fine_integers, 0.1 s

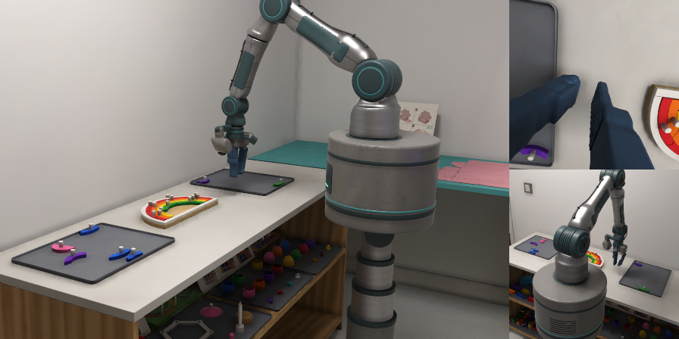R 503 -213 848, 0 1 -100, 48 88 1, 18. Base. Camera 195 1769 1332, 11 -97 -23, -99 -12 2
50281,-21315,84844,-7796,-30431,-100,1833,0,0,0

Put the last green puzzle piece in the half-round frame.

46405,-26312,84863,-7919,-30364,20,1833,-1,-19,-1
